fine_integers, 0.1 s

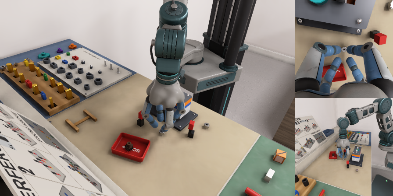R 448 402 53, 0 0 -100, 25 97 0, 26, tips 0 -22 157, 23 0 157, 0 22 157, -23 0 157. Base. Camera 740 841 537, -38 -71 -60, -89 45 3
44765,40172,5305,3929,31152,32,2567,0,-2228,15733,2268,0,15735,0,2239,15733,-2266,0,15739,0,0,0

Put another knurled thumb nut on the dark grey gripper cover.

44677,40230,4190,4070,31168,-97,2559,0,-2246,15740,2296,0,15767,0,2222,15787,-2298,0,15772,21,5,0
